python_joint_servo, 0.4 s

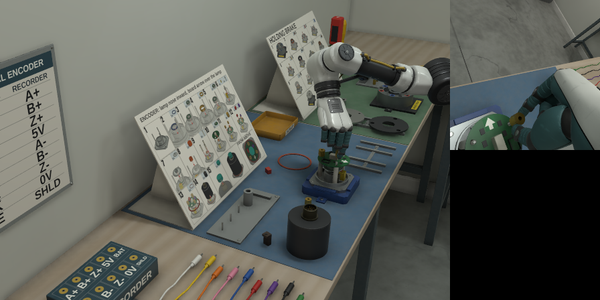R joints 39 25 72 59 -106 -75, 519 -324 130, 0 0 -100, 18 98 0, 4, tips 15 33 124, 16 59 126, 6 44 64, -10 43 57, -22 42 52. Torso joints 453. Base. Camera 1256 756 797, -33 -82 -46, -93 37 0
arm.servo_j([0.672, 0.440, 1.251, 1.037, -1.851, -1.315])
arm.gripper.move(0.004)
arm.move_thumb(0.015, 0.033, 0.124)
arm.move_index(0.016, 0.059, 0.126)
arm.move_middle(0.006, 0.044, 0.064)
arm.move_ring(-0.010, 0.043, 0.057)
arm.move_little(-0.022, 0.042, 0.052)
torso.move(0.453)
base.move(0.000, 0.000, 0.000)

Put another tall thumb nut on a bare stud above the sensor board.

arm.servo_j([0.678, 0.438, 1.241, 1.033, -1.849, -1.319])
arm.gripper.move(0.000)
arm.move_thumb(0.016, 0.039, 0.122)
arm.move_index(0.017, 0.052, 0.124)
arm.move_middle(0.006, 0.044, 0.065)
arm.move_ring(-0.010, 0.042, 0.056)
arm.move_little(-0.021, 0.042, 0.052)
